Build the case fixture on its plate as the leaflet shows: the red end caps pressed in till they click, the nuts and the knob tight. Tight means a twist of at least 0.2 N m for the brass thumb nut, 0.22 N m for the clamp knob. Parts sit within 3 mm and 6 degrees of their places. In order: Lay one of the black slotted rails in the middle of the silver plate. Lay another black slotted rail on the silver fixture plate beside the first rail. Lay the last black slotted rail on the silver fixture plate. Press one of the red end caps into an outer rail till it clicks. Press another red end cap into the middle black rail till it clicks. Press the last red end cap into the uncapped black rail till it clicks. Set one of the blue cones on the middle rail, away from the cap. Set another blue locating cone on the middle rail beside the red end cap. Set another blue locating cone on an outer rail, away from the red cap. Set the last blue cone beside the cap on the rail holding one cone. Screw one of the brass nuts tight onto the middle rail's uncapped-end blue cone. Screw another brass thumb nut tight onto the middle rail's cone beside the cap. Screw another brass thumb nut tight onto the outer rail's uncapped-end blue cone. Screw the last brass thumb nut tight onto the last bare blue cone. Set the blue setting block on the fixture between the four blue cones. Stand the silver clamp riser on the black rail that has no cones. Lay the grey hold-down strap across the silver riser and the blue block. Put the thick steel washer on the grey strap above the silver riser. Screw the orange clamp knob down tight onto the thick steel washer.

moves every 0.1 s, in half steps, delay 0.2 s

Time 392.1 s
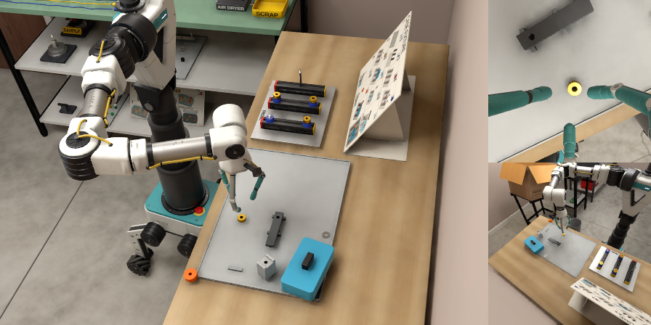C546 R470822515500600500404500473049t500469700i527515699m473516700e383745496

R496498501497450499500t500504499i496497499m505497499
R496498501497440499500t500499501i502501501m498502501
R496498501497434499500
R496500501497432499500
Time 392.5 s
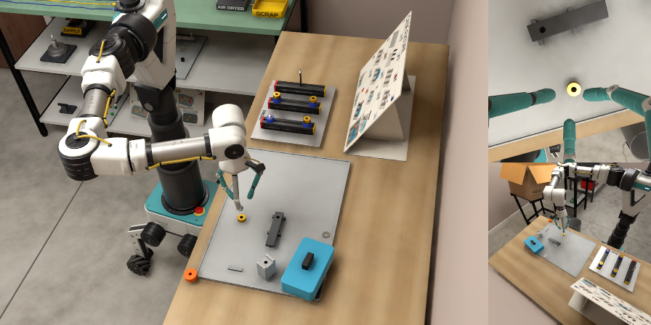C546 R470822515501600499413500451036t500475699i521512699m479512699e383745496

R496500501497432499500
R496500501497432499500
R496500501498432501500
R496502501498432501500e494496500
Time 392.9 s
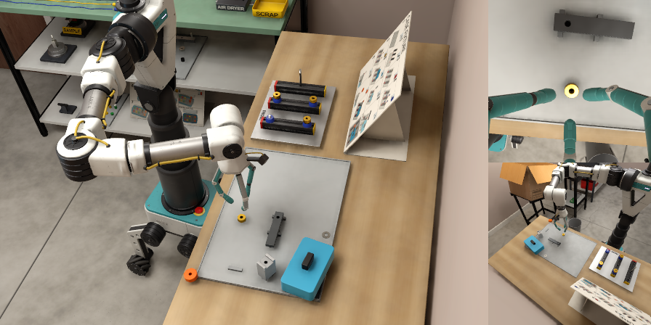C546 R469822515502600498440500420038t500474699i522512699m478513700e382746496

R496504501496432501500
R496506501496432499500
R496506501496432499500
R496510501497432499500
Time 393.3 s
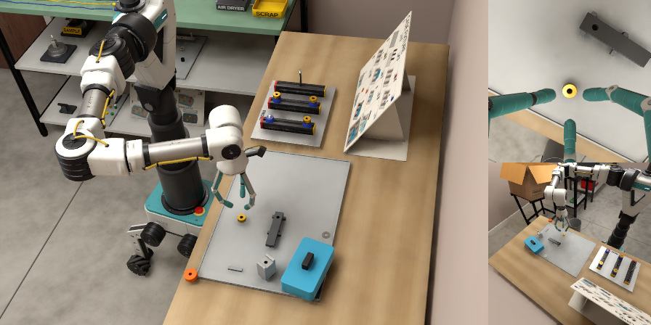C546 R469823515502600497478498402038t500474699i522512699m478513700e381745496

R496512501498432501500
R496518501496434501500
R496522501496440501500
R497528503496454501500
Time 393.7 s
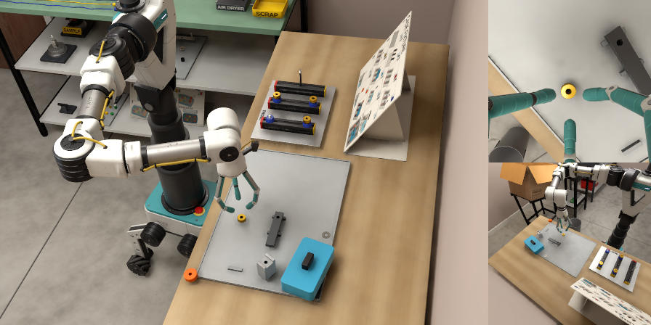C546 R468825514503600497519496402038t500474699i522512699m478513700e380746496

R499528503498468501500
R499520503
hold
hold
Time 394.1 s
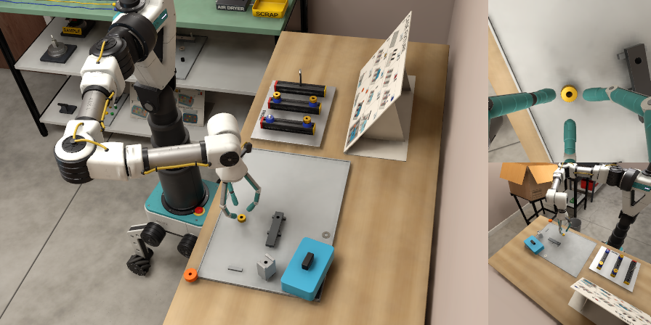C546 R468830514504600496545495411038t500474699i522512699m478513700e380748496

hold
R501510502503500503500
R503524501506500506500
R502536499
R502536499504500505500
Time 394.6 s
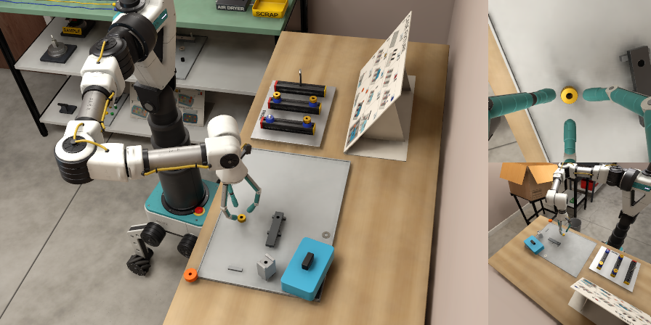C546 R468831514503600497546496411038t500474699i522512699m478513700e380748496

R499530503e506504500
R499520503e502498499
R499512503
hold
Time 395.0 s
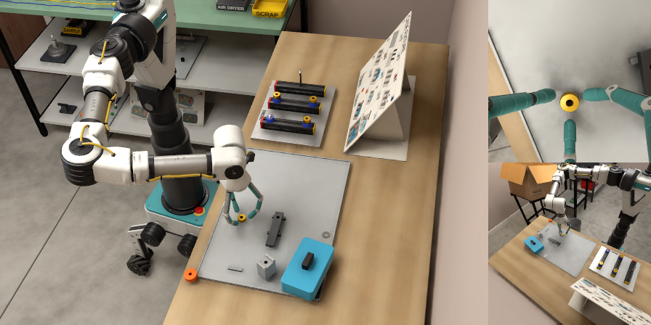C546 R468838514500600500546500411038t500474699i522512699m478513700e383750496

hold
hold
Rt500503500i498499500m502498500
Rt500508500i493496500m507495500
Rt500512500i490494500m510494500
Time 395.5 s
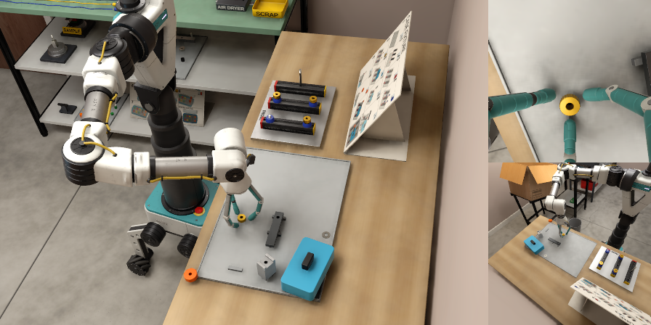C546 R468840514500600500546500411038t500474700i522512699m478513700e383749496

Rt500504499i495497499m506497499
Rt500500499i499500500m501500500
Rt500505498i494497498m506497498
Rt500512497i486492495m514492495
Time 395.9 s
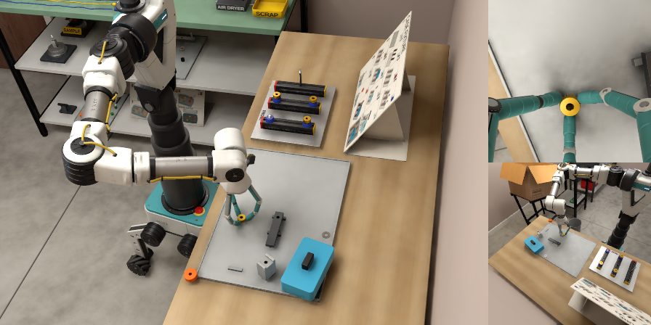C546 R468840514500600500546500411022t500482699i516509699m485509700e383749496

Rt500518495i479488492m521488492
Ri478487491m521487491
hold
hold
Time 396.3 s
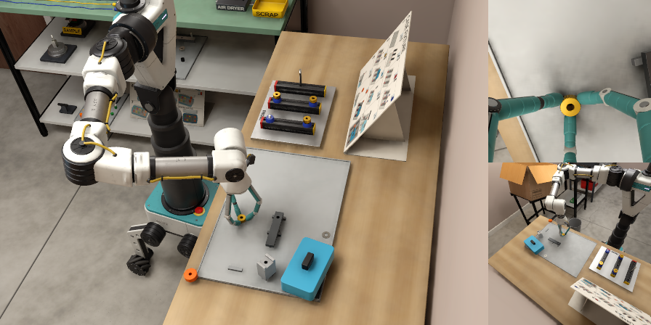C546 R468840514500600500546500411019t500485699i514508699m487509699e383749496

R499478504i479488491
R500456506
R503424514500494500500
R505406528500486500500
R516408558500470500500
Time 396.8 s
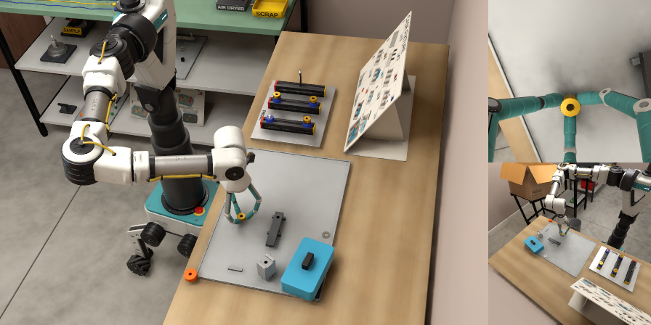C546 R468837514500600500546500411019t500485699i514508699m487508699e383749496

R525428589500454500500
R531456612498442501500
R535478623500434500500e580486506
R534492628501432502500e586488508
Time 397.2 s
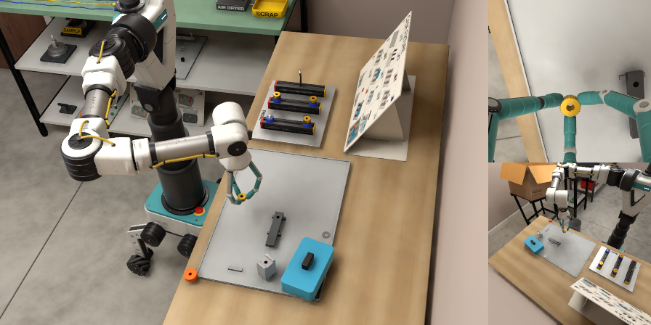C546 R471822522500600500560500420019t500485699i514508699m487508699e386745496

R535498630501432502500e594488514
R537498629500432500500
R535498630500432500500
R535498630502432499500
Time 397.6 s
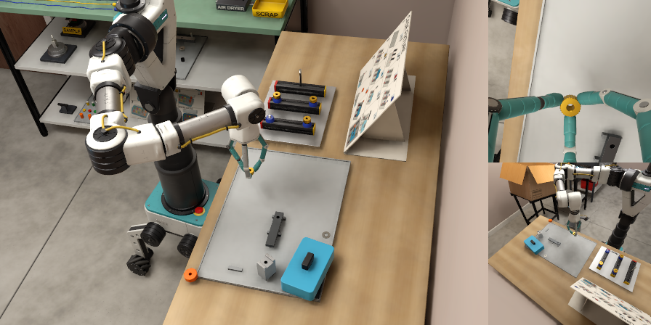C546 R477820544500600500586500450019t500485699i514508699m487508699e402743497

R537498629502432499500e604498538
R535498630502432499500e608496547
R534498628500432500500e608496555
R536496627500432500500e607496564
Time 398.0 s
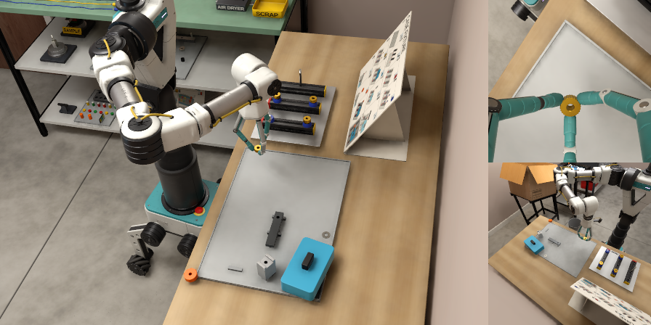C546 R483820566500600500599500489019t500485699i514508699m487508699e422742503

R534496628500432500500
R533498624502434499500i478489491m521488491
R530500615502440499500
R523500591502452499500
